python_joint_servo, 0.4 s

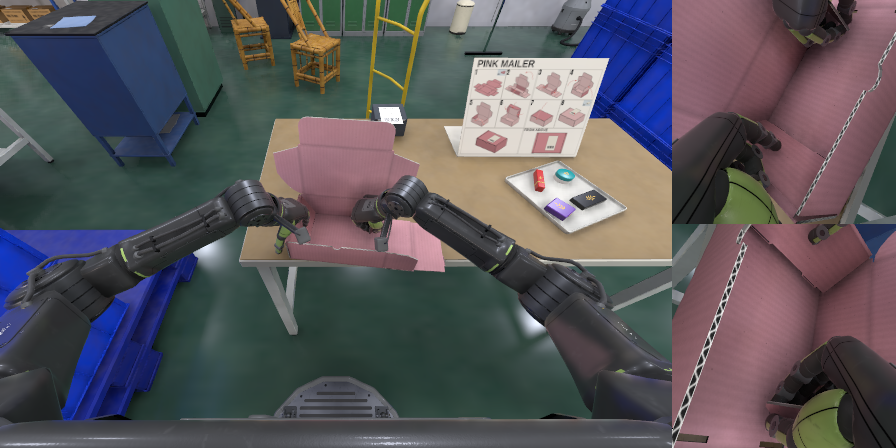R joints 46 28 -58 92 42 -67 -18, 529 -98 817, 21 -29 -93, 46 87 -17, 1, tips 16 37 124, 20 51 122, 4 55 124, -12 56 121, -28 55 109. L joints 50 37 -63 109 39 -74 28, 476 108 858, -1 15 -99, -84 54 9, 60, tips 15 4 124, 15 -100 125, 6 -44 74, -9 -40 66, -21 -39 59. Torso joints 432. Base. Head 0 52. Camera 96 1 1394, 61 0 -79, 0 -100 0
right.servo_j([0.803, 0.488, -1.013, 1.604, 0.738, -1.164, -0.309])
right.gripper.move(0.001)
right.move_thumb(0.016, 0.037, 0.124)
right.move_index(0.020, 0.051, 0.122)
right.move_middle(0.004, 0.055, 0.124)
right.move_ring(-0.012, 0.056, 0.121)
right.move_little(-0.028, 0.055, 0.109)
left.servo_j([0.864, 0.643, -1.107, 1.902, 0.682, -1.300, 0.488])
left.gripper.move(0.060)
left.move_thumb(0.015, 0.004, 0.124)
left.move_index(0.015, -0.100, 0.125)
left.move_middle(0.006, -0.044, 0.074)
left.move_ring(-0.009, -0.040, 0.066)
left.move_little(-0.021, -0.039, 0.059)
torso.move(0.432)
base.move(0.000, 0.000, 0.000)
head.move(-0.002, 0.908)

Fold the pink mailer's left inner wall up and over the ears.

right.servo_j([0.790, 0.488, -1.025, 1.585, 0.737, -1.156, -0.319])
right.gripper.move(0.000)
right.move_thumb(0.016, 0.048, 0.120)
right.move_index(0.021, 0.052, 0.123)
right.move_middle(0.004, 0.056, 0.124)
left.servo_j([0.923, 0.710, -1.115, 1.782, 1.015, -1.122, 0.065])
left.gripper.move(0.058)
left.move_index(0.014, -0.096, 0.125)
left.move_middle(0.006, -0.044, 0.073)
left.move_ring(-0.010, -0.040, 0.066)
torso.move(0.431)
head.move(0.001, 0.907)
